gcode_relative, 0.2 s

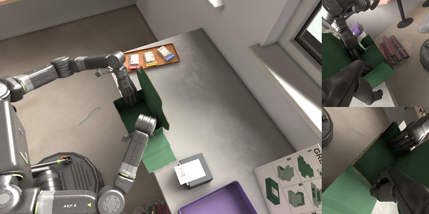R 631 -102 790, 28 -33 -90, 1 94 -34, 40, tips 19 44 124, 22 57 122, -2 143 111, -16 133 108, -28 100 105. L 581 135 791, 0 0 -100, -5 100 0, 38, tips 15 -21 124, 21 -74 126, 4 -74 126, -13 -73 121, -28 -75 109. Base. Camera 480 -507 1817, 21 45 -87, 92 -40 1

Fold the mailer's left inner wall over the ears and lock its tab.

T1 G91 G1 X0.0 Y0.0 Z0.0 A0.0 B0.0 C0.0 S25.1
T2 G91 G1 X0.3 Y-1.3 Z-0.7 A-0.4 B-0.3 C-0.1 S32.8
T2 M100 (thumb) 0.5 -3.8 0.4
T2 M100 (ring) 0.0 2.0 0.0
T2 M100 (little) 0.6 1.7 0.0
